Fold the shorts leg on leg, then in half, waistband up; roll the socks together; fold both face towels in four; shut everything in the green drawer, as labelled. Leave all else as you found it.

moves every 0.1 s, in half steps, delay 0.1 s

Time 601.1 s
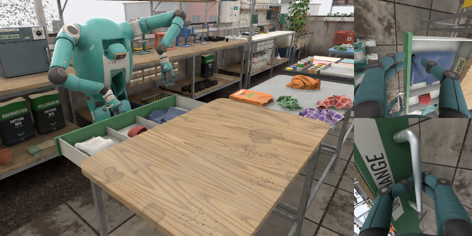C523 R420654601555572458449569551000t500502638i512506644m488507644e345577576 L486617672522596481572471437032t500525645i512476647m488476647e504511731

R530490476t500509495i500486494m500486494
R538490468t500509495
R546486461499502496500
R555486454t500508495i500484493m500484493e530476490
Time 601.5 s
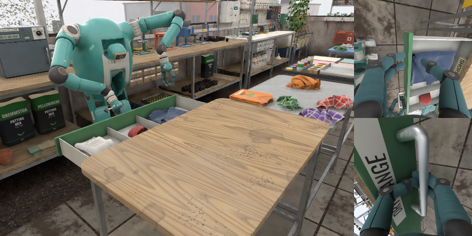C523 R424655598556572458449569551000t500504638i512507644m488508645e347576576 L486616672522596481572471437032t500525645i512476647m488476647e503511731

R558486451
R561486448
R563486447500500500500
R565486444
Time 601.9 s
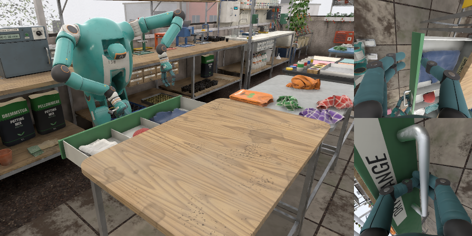C523 R432655591556571457450570550000t500505638i512507645m488509645e352574575 L486616672522596481572471437032t500525645i512476647m488476647e503511731

R567486443
R568486441500502500500
R568486441
R567486443500500500500t500508495
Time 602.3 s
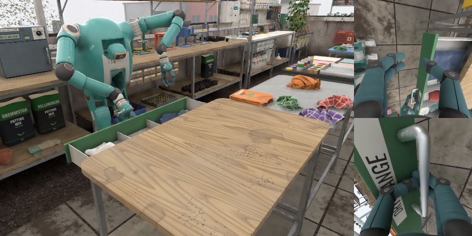C523 R443655582557570457450571550000t500505638i512507645m488509645e358572575 L486616672522596481572471437032t500525645i512476647m488476647e503511731

R567484443
R565484444m500483493
R564484445
R560484450
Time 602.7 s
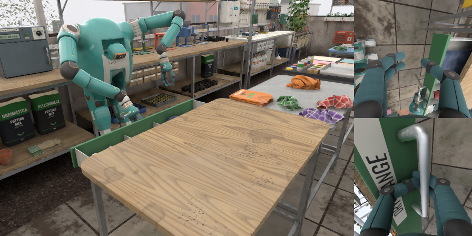C523 R454655572557570457450571550000t500505638i512507645m488509645e365571576 L486616672522596481572471437032t500525645i512476647m488476647e503511731

R557484452500502500500
R554484455i500483493
R551484458
R548484461
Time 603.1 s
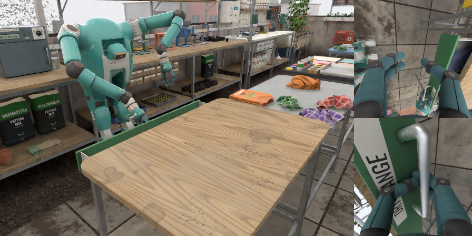C523 R462655565557569456451572549000t500505639i512507645m488509645e371570579 L486616672522596481572471437032t500525645i512476647m488476647e503511731

R544484465i500483492
R540484466t500508495
R537484469
R534484472
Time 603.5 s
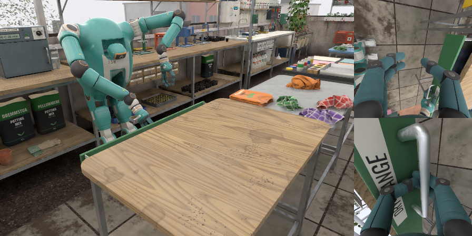C523 R468655560558569456451572549000t500505639i512507645m488509645e375570581 L486616672522596481572471437032t500525645i512476647m488476647e504511731

R531484475501500501500
R530484476
R528484478
R524484482
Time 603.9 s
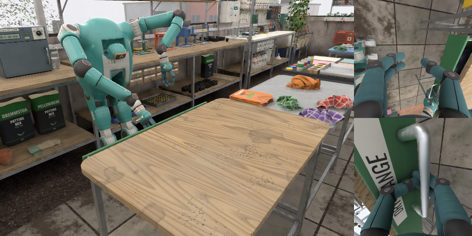C523 R471655557558569456451572549000t500505639i512507645m488509645e378570582 L486616672522596481572471437032t500525645i512476647m488476647e504511731

hold
hold
hold
R516486487
R517490489
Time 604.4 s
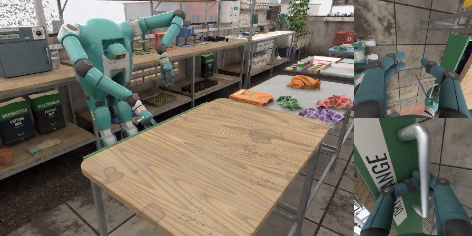C523 R472655556558569456451572549000t500505639i512507645m488509645e379570583 L486616672522596481572471437032t500525645i512476647m488476647e504511731

R516494487
R516496487
hold
hold
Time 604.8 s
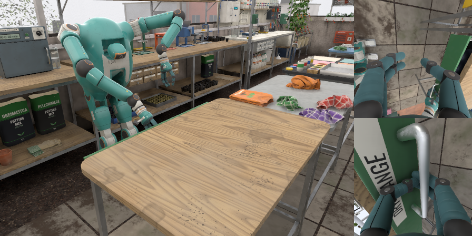C523 R473655556558569456451572549000t500505639i512506644m488507645e380570584 L486616672522596481572471437032t500525645i512476647m488476647e503511731

hold
hold
R514490489500500500500 L501504499e504516510
R516488487e511490486 L500512500501500501500e512550530
Rt500509494m500484493e509492472 L500524503e518580541
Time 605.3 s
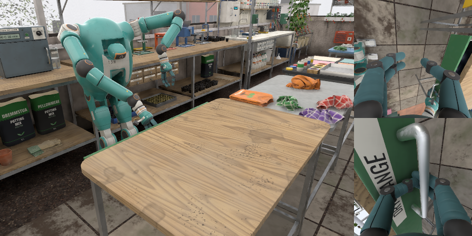C523 R473655556558569456451572549000t500505639i512506644m488507645e380570582 L485617672522596481572471437032t500525645i512476647m488476647e505516733

R516486487e505498462 L503530503501500501500e519590540
Re502504456 L503532500e517590534
R514488489i500484493e500508455 L503534500500500500500e514590528
Re500510455 L503534500e513588524
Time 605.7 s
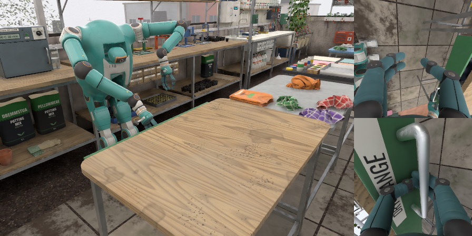C523 R473655556557569456451572549000t500505639i512505644m488507645e379573574 L485625672520596482572473436032t500525645i512476647m488476647e509537741

R514488489t500508495i500485494m500485493e502512459 L504532499499500499500e508584520
R514490489t500504497i500488495m500488495e500512466 L500534500501502499500e503598523
Rt500501499i500491497m500492497e503510475 L480548511513512499500e490650524
R513492487500500500500t500498501i500494498m500495498e502508482 L459558512518520502500e464708524
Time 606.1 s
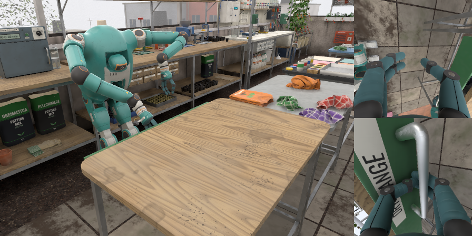C523 R473656556557569456451572550000t500504639i512505644m488506645e378577566 L484633673520597484571474434032t500525645i512476647m488476647e509561745

Rt500494503i500497500m500498499e504504487 L462550512510508507500e423728542
R511494489t500493504i500499500m500499500 L523486489486486500500e409676545
R511492489i500498500 L554454478480480491500e440590525
L534472486490490493500e479526504
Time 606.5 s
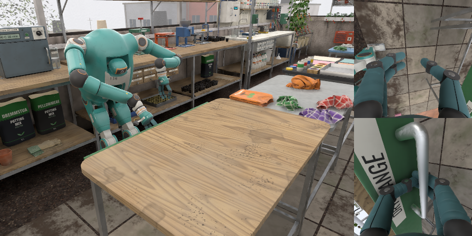C523 R473655556558569456452572549000t500503640i512507646m488508646e377579564 L483636673519597483571474434032t500525645i512476647m488476647e494597752

Rm500497499 L510494493e497504500
Rt500495502i500496498m500496498
Ri500495498m500495498
R513494487t500496502i500494498
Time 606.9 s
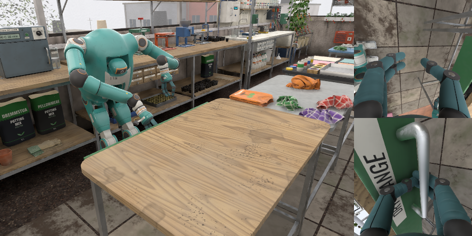C523 R473655556558569456452572549000t500503640i512507646m488508646e377578564 L486634672522596481572471436032t500525645i512476647m488476647e494598752

R516494485t500497501m500494498
R520494480t500498501i500493498
R526494478t500498500i500492497m500493497
R528494475t500499500m500492497
R530494473500500500500
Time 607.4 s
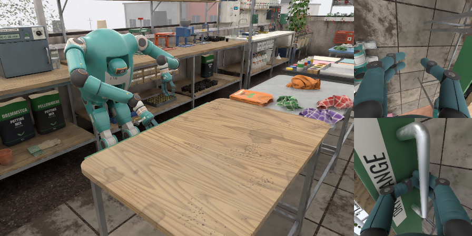C523 R475655554558569456452572549000t500504640i512507646m488508646e379578565 L486634672522596481572471436032t500525645i512476647m488476647e494598752

R533494471
R536494468t500497502i500493498m500495498
R537494466t500493503i500497499m500498499
R536494468500500500500
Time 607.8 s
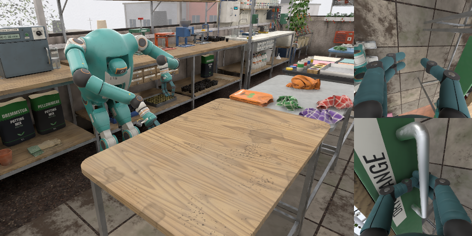C523 R479655550558568456452573549000t500503640i512507646m488508646e383578567 L486634672522596481572471436032t500525645i512476647m488476647e494598752

R531494472
R527494476
R524494479500500500500
R523494480
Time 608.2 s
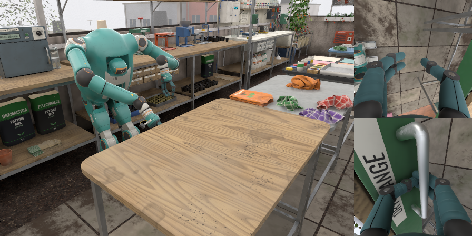C523 R483655547558568455452573549000t500503640i512507646m488508646e385579568 L486634672522596481572471436032t500525645i512476647m488476647e494598752

R519494482
hold
hold
R511494489
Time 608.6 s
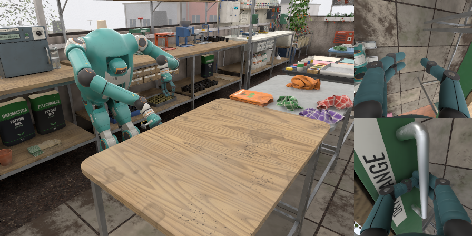C523 R484655546558568455452573549000t500503640i512507646m488508646e386579568 L486634672522596481572471436032t500525645i512476647m488476647e494598752

hold
R513494487
R514494486
R517494483
R517494483
R517494483
R517494483
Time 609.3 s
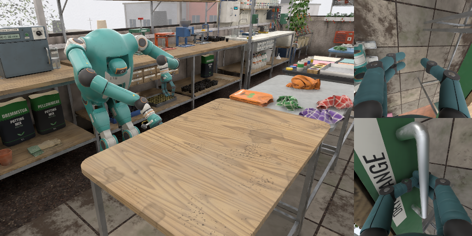C523 R485655545558568455452573549000t500503640i512507646m488508646e387579569 L486634672522596481572471436032t500525645i512476647m488476647e494598752

R516494485
hold
hold
R506496494
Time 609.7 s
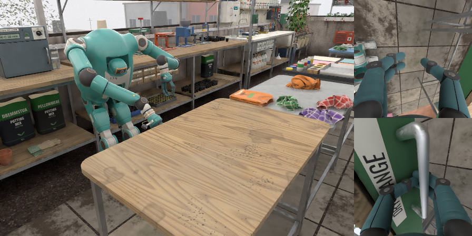C523 R485655545558568455452573549000t500503640i512508645m488508646e387579569 L486634672522596481572471436032t500525645i512476647m488476647e494598752

R494498503
R489500511
R484500515t500496503i500496499m500497499
R486500511t500495503i500499500m500499500
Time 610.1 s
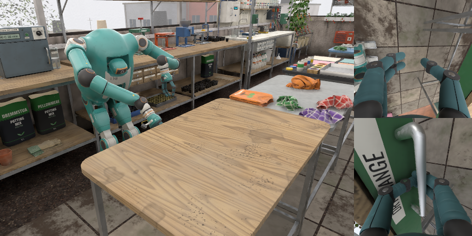C523 R483655547558568455452573549000t500500641i512505645m488507645e385579568 L486634672522596481572471436032t500525645i512476647m488476647e494598752

R490502507t500490504i500504501m500503501
R493502504t500486504i500508501m500507501
R496500504t500489504i500506501m500504501
R497498503t500490501i500508500m500507500
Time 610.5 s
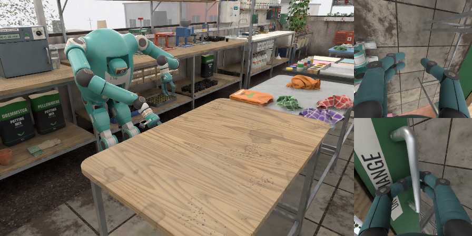C523 R482655548558568455452573549005t500489645i512511647m488511647e384579567 L486634672522596481572471436032t500525645i512476647m488476647e494598752

R497498503t500495500i500504500m500504500
R496500501t500492500i500507500m500507500
R497500503t500496500i500504500m500504500
R497498503t500493500i500507500m500507500
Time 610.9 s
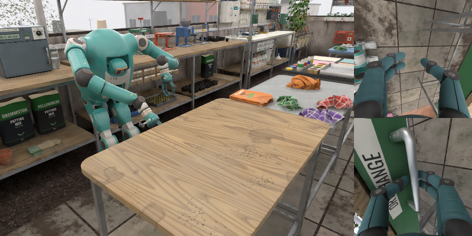C523 R481655549558568455452573549019t500481645i512517647m488517647e383579567 L486634672522596481572471436032t500525645i512476647m488476647e494598752

R496498504t500496500i500504500m500504500
R494496506t500496500i500504500m500504500
R493494504i500503500m500503500
R491490506m500502500
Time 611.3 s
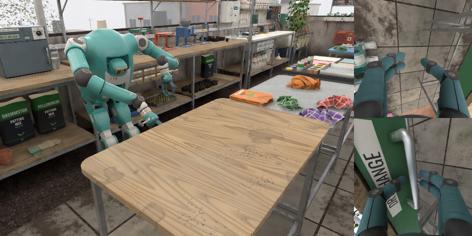C523 R480654550558568455452573549028t500477645i512522647m488522647e382578566 L486634672522596481572471436032t500525645i512476647m488476647e494598752

R490488507t500499500i500502500
R490488507m500501500
R490488507t500499500m500501500
R490486510t500499500
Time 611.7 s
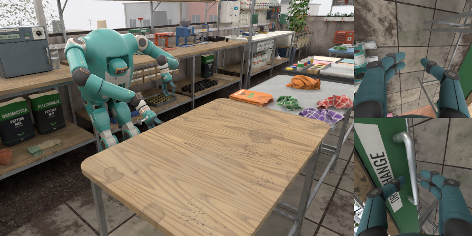C523 R478652551558568455452573549031t500476645i512523647m488523647e380576565 L486634672522596481572471436032t500525645i512476647m488476647e494598752

R489484508t500499500i500501500m500501500
R487484510t500499500
R487484513t500499500i500501500m500501500
R486482511t500499500i500501500
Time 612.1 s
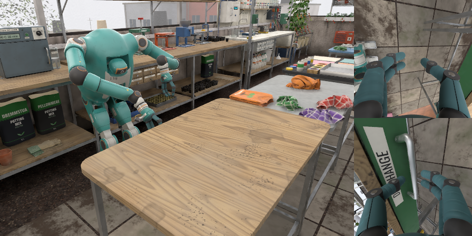C523 R475648554558568455452573549033t500475645i512524647m488524647e377574563 L486634672522596481572471436032t500525645i512476647m488476647e494598752

R486482511
R490488507
hold
hold
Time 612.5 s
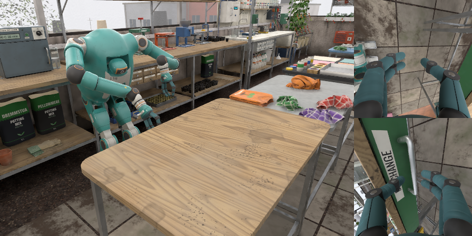C523 R473646555558568455452573549034t500474645i512525647m488525647e375573562 L486634672522596481572471436032t500525645i512476647m488476647e494598752

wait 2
R493494504t500499500i500501500m500502500 Lt500501500i500499500m500499500
R484490507501500501500t500497500i500503500m500503500 Lt500503500i500497500m500497500
R477486508503500503500m500503500
R473484510504500501500t500496500i500504500m500504500 Lt500503500i500497500m500497500
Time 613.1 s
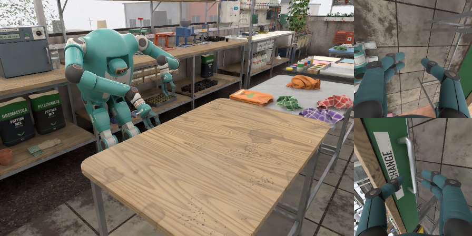C523 R470644556557569456451572550038t500472645i512527647m488527647e373571561 L486634672522596481572471436036t500527645i512474647m488474647e494598752

R467480512506498503500t500496500i500504500m500504500 Lt500503500i500497500m500497500
R459478515507498504500t500496500i500504500m500504500 Lt500504500i500497500m500496500
R452476517507500504500t500495500i500505500m500505500 Lt500505500i500495500m500495500
R445476518508500506500 Lt500503500m500497500
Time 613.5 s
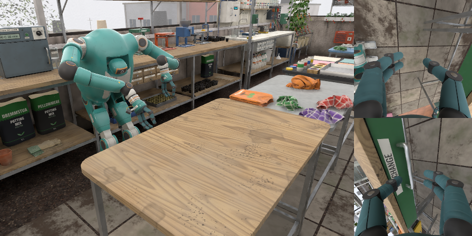C523 R461639560556573460449568553047t500467645i512531647m488531647e366566558 L486634672522596481572471436044t500531645i512470647m488470647e494598752

R438476519508500506500t500493500i500507500m500507500 Lt500506500i500493500m500494500
R431480521510500507500t500496500i500504500m500504500 Lt500503500i500497500m500497500
R426484522511500509500t500492500i500508500m500508500 Lt500508500i500492500m500491500
R423486522511500509500t500497500i500504500m500504500 Lt500503500i500497500m500496500
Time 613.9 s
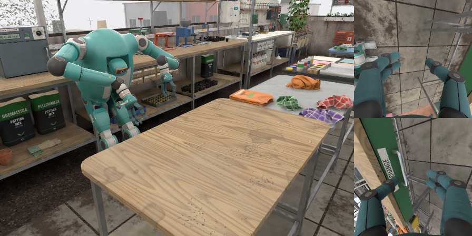C523 R446634565552578465446562557059t500461645i512537647m488537647e354560555 L486634672522596481572471436055t500536645i512465647m488465647e494598752

R423488519510502510500t500492500i500508500m500508500e446464497 Lt500509500i500491500m500490500
R424490516510502510500t500497500i500504500m500504500e446464500 Lt500503500i500497500m500497500
R431492515510502507500t500492500i500508500m500508500e446470502 Lt500509500i500491500m500491500
R435494514508502506500t500496500i500504500m500504500 Lt500504500i500496500m500497500
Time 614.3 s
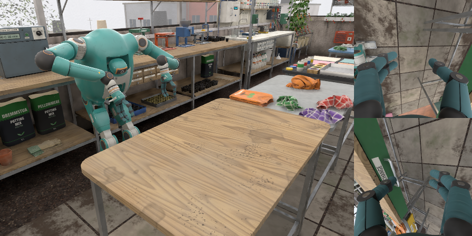C523 R429632569547583471443554562072t500455645i512544647m488544647e342553555 L486634672522596481572471436068t500543646i512458647m488458647e494598752

R443494511508500506500t500493500i500506500m500506500 Lt500508500i500492499m500492499
R449498508506500506500t500496500 Lt500504500i500496499m500496499
R456498507506502506500t500495500i500505500m500505500 Lt500506500i500494500m500494500
R465500507 Lt500503500
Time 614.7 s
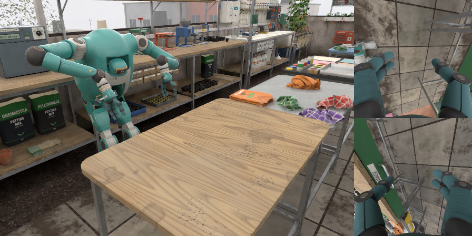C523 R418631571543587475442548566084t500449646i512550647m488550647e332548557 L486634672522596481572471436082t500550646i512451647m488451646e494598752

R472500503503500503500t500497500i500503500m500503500 Lt500504500i500496500m500496500
R477500503503500503500
R487500501
R496500501501500501500
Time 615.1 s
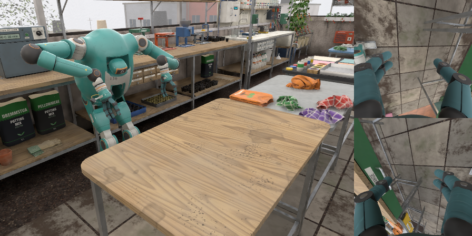C523 R413631572542588476441546566089t500446646i512552647m488552647e328547558 L486634672522596481572471436089t500554646i512448647m488447647e494598752

hold
hold
hold
hold
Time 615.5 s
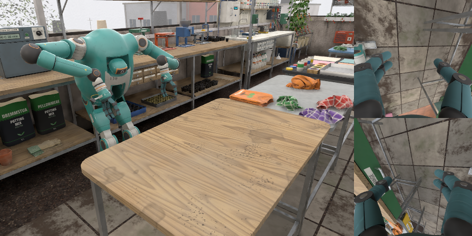C523 R413631572541588476441546567090t500446646i512552647m488552647e328546558 L486634672522596481572471436090t500554646i512447647m488447647e494598752

hold
hold
hold
hold
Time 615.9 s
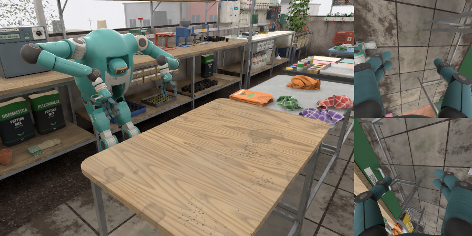C523 R413631572541588476441546567090t500446646i512552647m488552647e328546558 L486634672522596481572471436090t500554646i512447647m488447647e494598752

hold
hold
hold
hold
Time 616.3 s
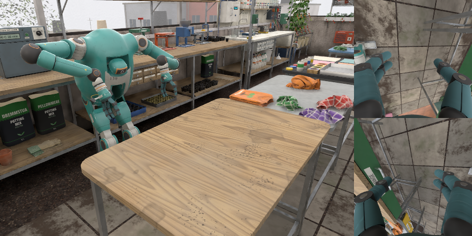C523 R413631572541588476441546567090t500446646i512552647m488552647e328546558 L486634672522596481572471436090t500554646i512447647m488447647e494598752

done
